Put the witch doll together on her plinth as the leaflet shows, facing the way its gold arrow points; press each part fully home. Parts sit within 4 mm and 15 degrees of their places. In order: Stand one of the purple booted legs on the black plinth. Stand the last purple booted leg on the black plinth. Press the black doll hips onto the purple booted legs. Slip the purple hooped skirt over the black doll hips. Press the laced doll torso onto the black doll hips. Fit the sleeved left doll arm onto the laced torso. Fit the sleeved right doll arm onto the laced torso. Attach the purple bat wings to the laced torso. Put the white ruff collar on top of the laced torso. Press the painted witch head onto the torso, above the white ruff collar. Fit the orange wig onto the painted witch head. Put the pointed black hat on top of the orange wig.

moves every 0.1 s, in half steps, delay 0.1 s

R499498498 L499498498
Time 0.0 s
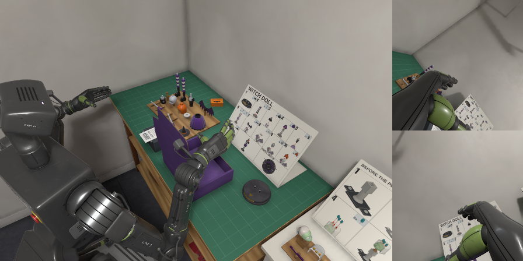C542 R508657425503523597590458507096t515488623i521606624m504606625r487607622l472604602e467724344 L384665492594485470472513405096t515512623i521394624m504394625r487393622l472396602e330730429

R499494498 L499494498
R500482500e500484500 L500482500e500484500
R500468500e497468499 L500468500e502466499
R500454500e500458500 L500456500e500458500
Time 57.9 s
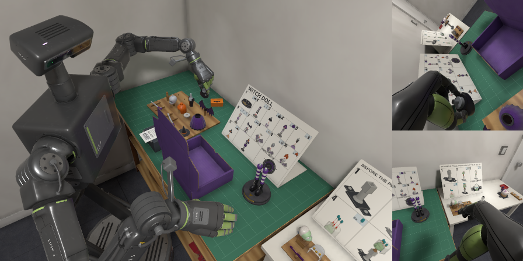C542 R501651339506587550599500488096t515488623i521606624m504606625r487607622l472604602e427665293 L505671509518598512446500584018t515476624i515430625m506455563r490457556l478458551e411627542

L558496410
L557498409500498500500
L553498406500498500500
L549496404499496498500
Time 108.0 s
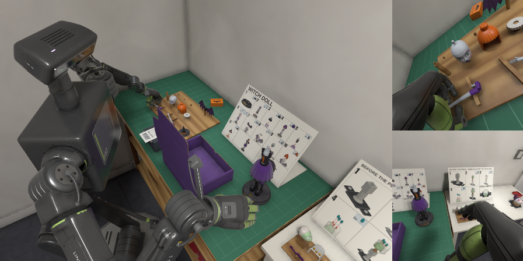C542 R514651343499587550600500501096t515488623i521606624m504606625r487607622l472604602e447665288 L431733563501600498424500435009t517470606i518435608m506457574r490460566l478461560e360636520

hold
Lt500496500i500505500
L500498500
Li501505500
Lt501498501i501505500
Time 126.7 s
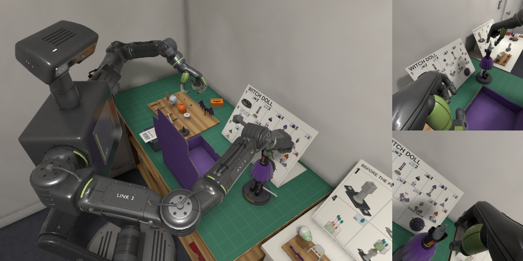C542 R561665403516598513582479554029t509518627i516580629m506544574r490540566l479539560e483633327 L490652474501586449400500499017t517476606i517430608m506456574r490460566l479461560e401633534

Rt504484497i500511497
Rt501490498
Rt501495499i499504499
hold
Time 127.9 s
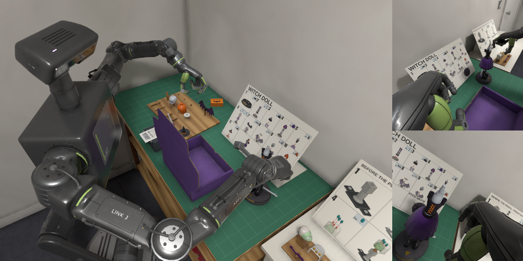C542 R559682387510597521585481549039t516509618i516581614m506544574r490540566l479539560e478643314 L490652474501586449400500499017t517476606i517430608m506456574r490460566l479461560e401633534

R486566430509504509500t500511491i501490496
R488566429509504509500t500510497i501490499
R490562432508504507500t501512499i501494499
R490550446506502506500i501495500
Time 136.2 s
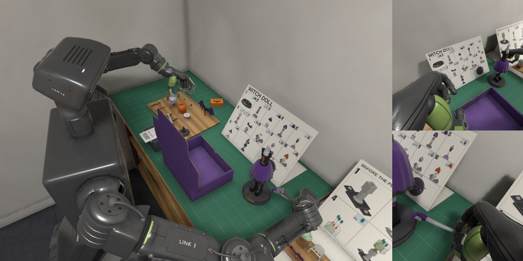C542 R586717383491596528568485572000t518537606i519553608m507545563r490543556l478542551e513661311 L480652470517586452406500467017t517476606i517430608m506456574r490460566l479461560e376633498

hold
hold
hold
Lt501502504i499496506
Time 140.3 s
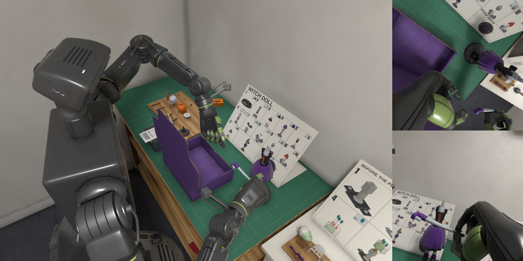C542 R540677380530563572567432531000t518537606i519553608m507545563r490543556l478542551e476680271 L518665415535527410499404471014t515474624i515433626m507457575r490460567l479461560e441610493

L518510451493494504500
L510506469
hold
hold
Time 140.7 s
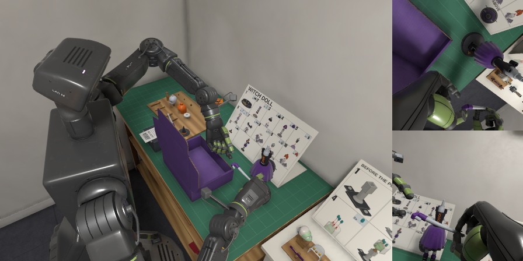C542 R540677380530563572567432531000t518537606i519553608m507545563r490543556l478542551e476680271 L523667405539523411506403478014t515474624i515433626m507457575r490460567l479461560e450611488

hold
hold
hold
R498498501 L498498501
R497498502 L497498504
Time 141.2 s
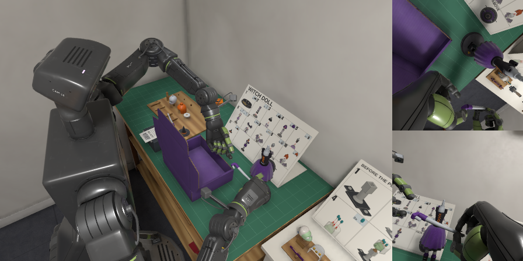C542 R540677380530563572567432531000t518537606i519553608m507545563r490543556l478542551e476680271 L523667405539523411506403477014t515474624i515433626m507457575r490460567l479461560e450611488

hold
hold
hold
L495502487e508492493
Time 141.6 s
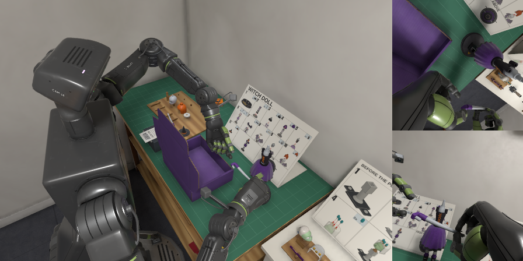C542 R540677380530563572567432531000t518537606i519553608m507545563r490543556l478542551e476680271 L523667405539523411505403477014t515474624i515433626m507457575r490460567l479461560e449611488

L495504475497500499500e515492487
L500504470
L501506474497498499500
L503504477
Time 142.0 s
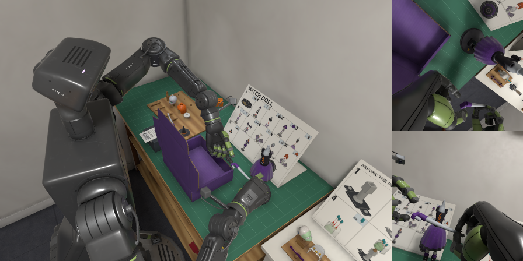C542 R540677380530563572567432531000t518537606i519553608m507545563r490543556l478542551e475680271 L523668400539522411505402479014t515474624i515433626m507457575r490460567l479461560e452609486

R498498501 L504504482500500500500
L503500489
hold
hold
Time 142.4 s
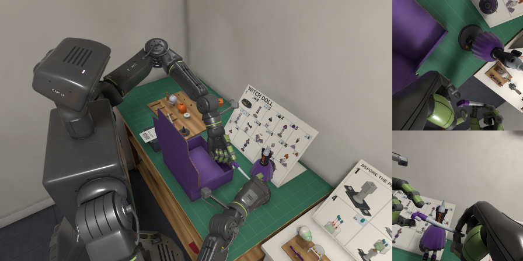C542 R540677380530563572567432531000t518537606i519553608m507545563r490543556l478542551e476680272 L525669397540521411505402479014t515474624i515433626m507457575r490460567l479461560e455609484

L497498502
hold
hold
L501500497t500496500i500506500
L503502494502502499500
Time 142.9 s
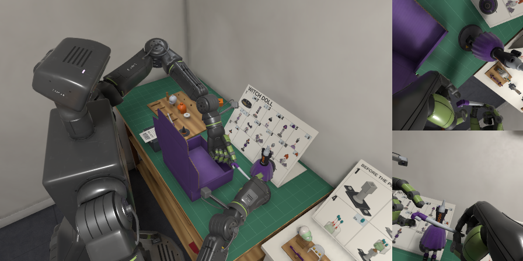C542 R540677380530563572567432531000t518537606i519553608m507545563r490543556l478542551e476680272 L525669397540521411505402479014t515474624i515433626m507457575r490460567l479461560e455609484

Lt500496500i500506499
Lt500497500i501507499
Lt499497500i500505500
Lt499497500
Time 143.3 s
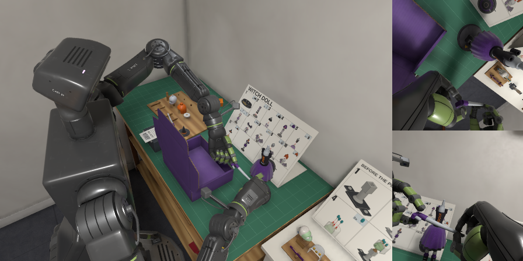C542 R540677380530563572567432531000t518537606i519553608m507545563r490543556l478542551e476680272 L525670396539522411505402478005t515469624i516442625m507456575r490460567l479461560e456609483

Lt500496500i501504500
Lt500496500
Lt500498499m500500499r500500499l500500499
Lt501494498i501507497m500500497r500500497l500500497
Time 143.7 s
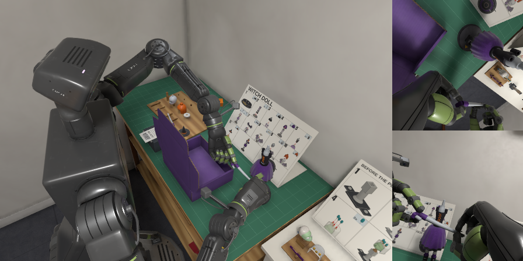C542 R540677380530563572567432531000t518537606i519553608m507545563r490543556l478542551e476680272 L525670396539522411505402478002t515467625i517444626m507456575r490460567l479461560e456609483

Rt501504498i501496497 Li501508497l501500497
Rt500501499i500498499 Lt501492498m500500497r500500497
Rt500499500i500501500 Lm500500497r500500497l501499497
Rt500497500i500503500 Lm500500497r500500497
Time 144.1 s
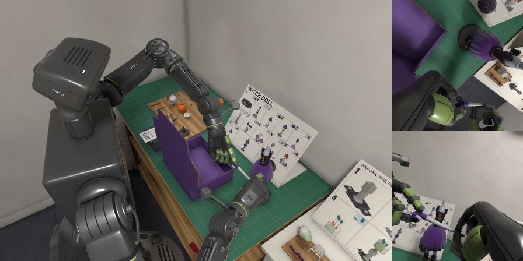C542 R540677380530563572567432531000t518536607i519553608m507545563r490543556l478542551e476680272 L525670396539522411505402478001t515467624i517445625m507456571r490460563l479461557e456609483

Rt500495500i500505500 Lm500500497r500500497l500500498
Rt499490500i498513499m500499505r500498504l501498504 Lm500500497r500500497l500500498
Rt500495501i499510500m500498507r500499504l500499503
Rt500498500i499505500m500499507r500498507l501498505 Lm500500497r500499498l500499498
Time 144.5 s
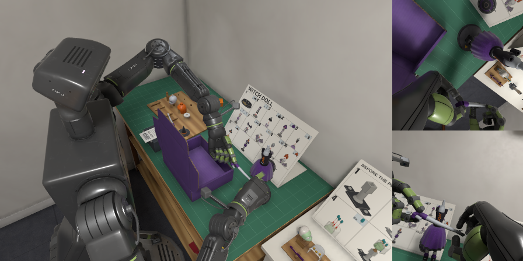C542 R540677380530563572567432531010t517528607i518563608m507544566r490542558l478541553e476680272 L525670396539522411505402478001t515466624i517445625m507456567r490460559l479460554e456609483

Rm500500506r500500504l500500503
Rr500500503l500500503
R496496497m500501503r500500502l500500502 Lm500499499r499498499
R491486489r500500502
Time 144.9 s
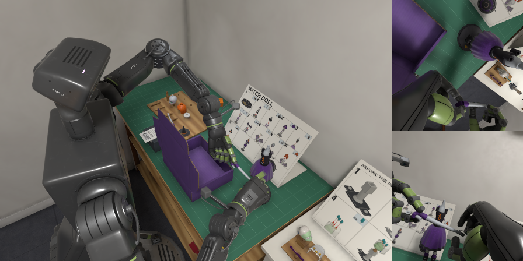C542 R540677380530563572567432531011t518528607i518565608m507543573r490541563l478540557e475680271 L525670396539522411505402478001t515466624i517445625m507456565r490459558l479459552e456609483

R486476476r500500502l501500501
R484472468l501500501
R483472466r500499501
R483472470
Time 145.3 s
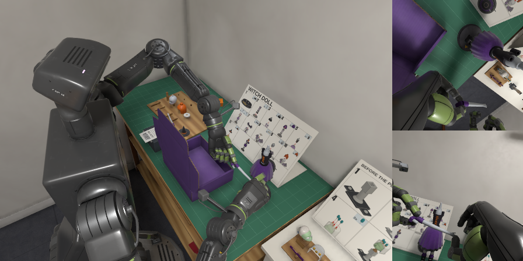C542 R538672374530563572567432531011t518528607i518565608m507544574r490541565l479540559e474676266 L525670396539522411505402478001t515466624i517445625m507455564r490458557l479459552e456609483

R487476477l500499501 L498498501
R491486489
hold
hold
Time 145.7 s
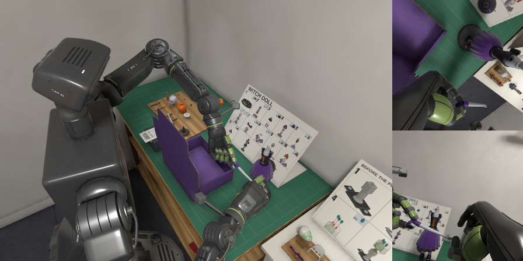C542 R536669370530563572567433531011t518528607i518565608m507544574r490540566l478539560e472670261 L525670396539522411505402478001t515466624i517445625m507455564r490458557l479459552e456609483

R498498501 L498486501508506498500
L500472500516512496500
L500462500524518494500
L500460500528522493500
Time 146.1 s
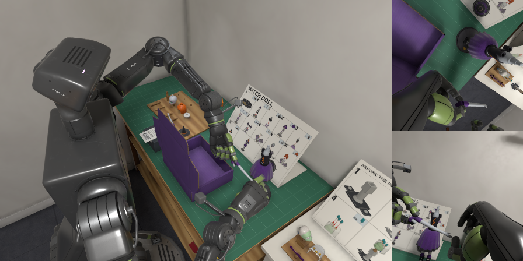C542 R536669370530563572567433531011t518528607i518565608m507544574r490540566l478539560e472670261 L526666396534528410501405470001t515466624i517445625m507455564r490458557l479459552e457607482

L504460500528522493500
L507462501528522493500
L511464503528522493500
L515468503528522493500
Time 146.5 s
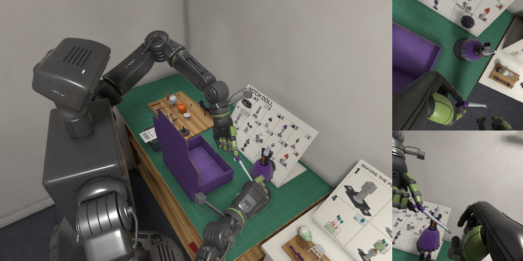C542 R536669370530563572567433531011t518528607i518565608m507544574r490540566l478539560e472670261 L527659396521547414490414450001t515466624i517445625m507455564r490458557l479459552e459599476

L517474502528522493500
L520478503530522492500
L524480505530522492500e519476455
L528484505528522493500e520480454
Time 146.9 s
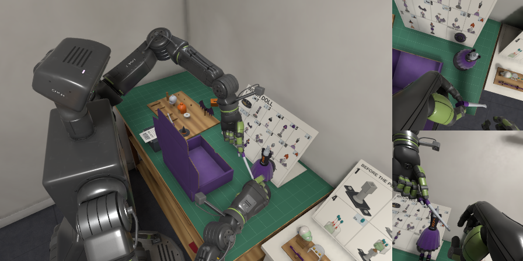C542 R536669370530563572567433531011t518528607i518565608m507544574r490540566l478539560e472670261 L531654397510564424476428435001t515466624i517445625m507455564r490458557l479459552e462594468

L531490506528522493500
L533492507530522492500
L534494508530522492500
L533494507527522492500
